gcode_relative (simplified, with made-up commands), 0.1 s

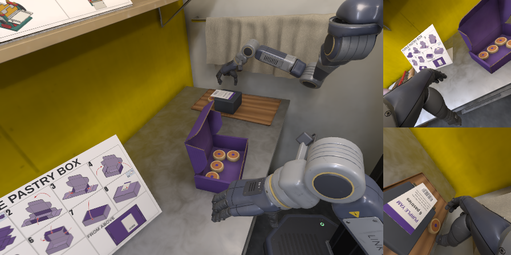R 422 -610 108, -4 -24 -97, 95 -31 4, 68, tips 15 5 125, 24 89 125, 6 89 125, -10 40 66, -21 39 59. L 416 217 194, 0 0 -100, -95 32 0, 96, tips 15 12 123, 21 -106 124, 4 -106 125, -13 -107 122, -28 -104 102. Base. Camera 459 470 640, 15 -78 -61, -99 -9 -12

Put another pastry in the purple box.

T1 G91 G1 X0.0 Y-2.8 Z-4.0 A-0.2 B-0.4 C0.0 S68.3
